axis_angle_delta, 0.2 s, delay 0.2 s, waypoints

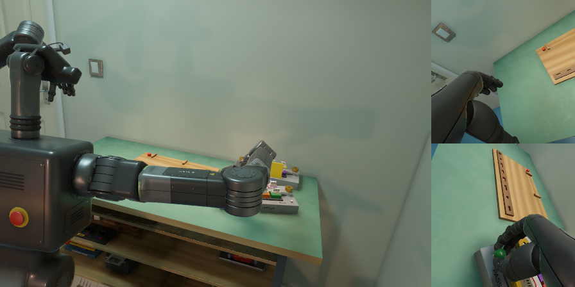R 394 -502 65, 0 5 -100, 60 80 4, 9, tips 15 35 124, 24 58 125, 6 58 125, -10 43 56, -21 42 51. L 386 124 361, 0 0 -100, -100 0 0, 96, tips 15 12 123, 21 -106 124, 4 -106 125, -13 -107 122, -28 -104 102. Base. Camera -558 -544 598, 93 10 -34, 14 -99 9

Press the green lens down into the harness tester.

right position: 0.0 -0.1 -0.7; rotation: 0.11 -0.98 0.15 0.1; gripper: 0.0; thumb: 0.1 1.4 -0.4; index: -0.1 -0.8 -0.3; middle: 0.0 -0.7 -0.3; ring: 0.0 -0.1 0.0; little: 0.0 0.0 0.0
left position: -0.1 0.0 0.0; rotation: -0.75 -0.51 0.41 0.3
base: 0.0 0.0 0.0
